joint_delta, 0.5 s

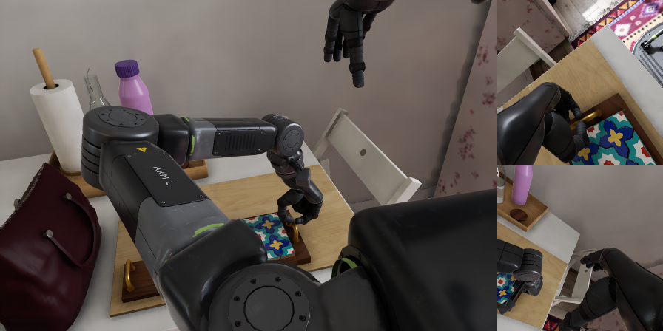R joints 130 14 -77 97 -93 102 -98, 436 21 409, 0 0 -100, 100 0 0, 96, tips 15 -12 123, 21 106 124, 4 106 125, -13 107 122, -28 104 102. L joints 103 30 -111 96 99 -58 -20, 465 94 52, -6 38 -92, -11 92 38, 0, tips 17 -34 107, 19 -53 107, 6 -45 63, -10 -42 56, -22 -42 51. Torso joints 206. Base. Camera -105 247 621, 82 -9 -57, -15 -99 -6

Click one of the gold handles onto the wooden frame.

R499500499497499499497500 L487501495496492507496501t501487493i502511493m500500500r500500501l500500500
